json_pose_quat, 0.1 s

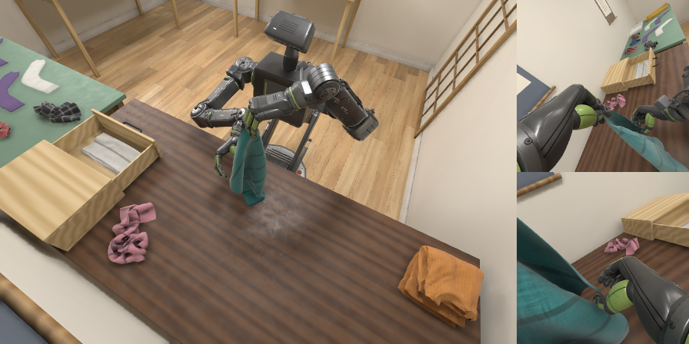R 571 39 182, 59 60 -53, 71 -70 0, 26, tips 15 26 124, 21 67 126, 4 67 126, -13 68 121, -27 70 109. L 531 103 413, 18 -25 -95, -54 78 -31, 0, tips 13 -56 121, 22 -51 126, 3 -46 125, -13 -47 122, -28 -49 109. Base. Camera 947 327 886, -51 -24 -83, -49 87 5
{"right": {"position": [0.571, 0.039, 0.182], "rotation": [0.187, -0.807, -0.338, -0.446], "gripper": 0.026, "thumb": [0.015, 0.026, 0.124], "index": [0.021, 0.067, 0.126], "middle": [0.004, 0.067, 0.126], "ring": [-0.013, 0.068, 0.121], "little": [-0.027, 0.070, 0.109]}, "left": {"position": [0.531, 0.103, 0.413], "rotation": [0.049, -0.294, 0.943, -0.149], "gripper": 0.000, "thumb": [0.013, -0.056, 0.121], "index": [0.022, -0.051, 0.126], "middle": [0.003, -0.046, 0.125], "ring": [-0.013, -0.047, 0.122], "little": [-0.028, -0.049, 0.109]}, "base": [0.000, 0.000, 0.000]}

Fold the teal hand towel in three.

{"right": {"position": [0.571, 0.038, 0.183], "gripper": 0.024, "thumb": [0.015, 0.029, 0.124], "index": [0.021, 0.065, 0.126], "middle": [0.004, 0.064, 0.126], "ring": [-0.013, 0.066, 0.121], "little": [-0.027, 0.067, 0.109]}, "left": {"thumb": [0.021, -0.088, 0.100], "index": [0.019, -0.025, 0.113], "middle": [0.006, -0.036, 0.118], "little": [-0.028, -0.050, 0.109]}}
